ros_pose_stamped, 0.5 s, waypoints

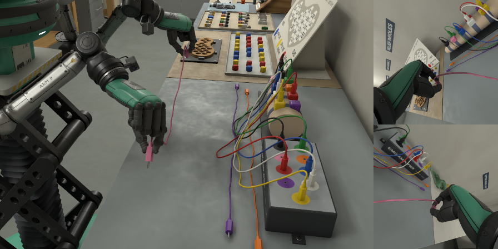R 406 -239 125, 15 -39 -91, 92 -29 27, 0, tips 16 38 124, 17 59 125, 7 45 63, -10 43 56, -22 41 51. L 410 234 164, 15 39 -91, -92 -29 -28, 0, tips 17 -37 124, 16 -59 125, 7 -45 63, -10 -43 56, -22 -42 51. Base. Camera 555 -814 508, -12 86 -49, 99 14 1
right_pose: {position: {x: 0.4060, y: -0.2389, z: 0.1247}, orientation: {x: 0.801, y: 0.559, z: -0.053, w: 0.207}}
right_gripper: {position: 0.0000}
right_thumb: {thumb_x: 0.0163, thumb_y: 0.0382, thumb_z: 0.1237}
right_index: {index_x: 0.0165, index_y: 0.0586, index_z: 0.1252}
right_middle: {middle_x: 0.0067, middle_y: 0.0448, middle_z: 0.0625}
right_ring: {ring_x: -0.0101, ring_y: 0.0433, ring_z: 0.0556}
right_little: {little_x: -0.0217, little_y: 0.0414, little_z: 0.0511}
left_pose: {position: {x: 0.4097, y: 0.2343, z: 0.1639}, orientation: {x: -0.801, y: 0.560, z: 0.050, w: 0.207}}
left_gripper: {position: 0.0000}
left_thumb: {thumb_x: 0.0168, thumb_y: -0.0369, thumb_z: 0.1240}
left_index: {index_x: 0.0157, index_y: -0.0588, index_z: 0.1252}
left_middle: {middle_x: 0.0065, middle_y: -0.0449, middle_z: 0.0629}
left_ring: {ring_x: -0.0105, ring_y: -0.0428, ring_z: 0.0559}
left_little: {little_x: -0.0219, little_y: -0.0416, little_z: 0.0509}
base: {forward: 0.0000, left: 0.0000, turn_left: 0.000}

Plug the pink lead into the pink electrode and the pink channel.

right_pose: {position: {x: 0.5055, y: -0.1700, z: 0.1523}, orientation: {x: 0.810, y: 0.582, z: 0.055, w: 0.047}}
right_thumb: {thumb_x: 0.0214, thumb_y: 0.0670, thumb_z: 0.1097}
right_index: {index_x: 0.0210, index_y: 0.0309, index_z: 0.1108}
right_middle: {middle_x: 0.0066, middle_y: 0.0451, middle_z: 0.0633}
right_ring: {ring_x: -0.0102, ring_y: 0.0436, ring_z: 0.0553}
right_little: {little_x: -0.0213, little_y: 0.0414, little_z: 0.0511}
left_pose: {position: {x: 0.5081, y: 0.2081, z: 0.1944}, orientation: {x: -0.811, y: 0.580, z: -0.060, w: 0.043}}
left_thumb: {thumb_x: 0.0180, thumb_y: -0.0610, thumb_z: 0.1139}
left_index: {index_x: 0.0207, index_y: -0.0345, index_z: 0.1141}
left_middle: {middle_x: 0.0065, middle_y: -0.0446, middle_z: 0.0629}
left_ring: {ring_x: -0.0107, ring_y: -0.0431, ring_z: 0.0558}
left_little: {little_x: -0.0213, little_y: -0.0410, little_z: 0.0512}
base: {forward: 0.0001, left: 0.0001, turn_left: 0.000}
